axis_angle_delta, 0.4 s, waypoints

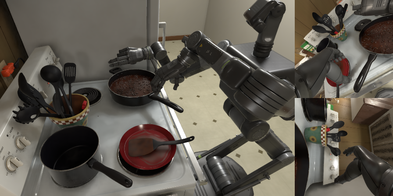R 610 -221 216, 88 -31 -36, 45 77 45, 90, tips 15 -6 124, 23 100 126, 7 100 126, -10 40 66, -22 39 59. L 423 10 202, 0 -5 -100, -100 5 0, 65, tips 15 -7 124, 21 -87 125, 4 -88 125, -12 -89 121, -28 -90 109. Camera 623 646 655, -15 -78 -61, -98 19 0

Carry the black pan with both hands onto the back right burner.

right position: 0.4 -10.9 -4.8; rotation: 0.58 0.60 -0.55 23.8; gripper: 9.0; thumb: 0.0 0.0 0.0; index: 0.0 -0.1 0.0; middle: 0.0 -0.1 0.0; ring: 0.0 0.0 0.0; little: 0.0 0.0 0.0
left position: -1.5 -3.3 -3.7; rotation: -0.14 -0.32 0.94 27.0; gripper: 6.5; thumb: 0.0 0.0 0.0; index: 0.0 0.0 0.0; middle: 0.0 0.0 0.0; ring: 0.0 0.0 0.0; little: 0.0 0.0 0.0
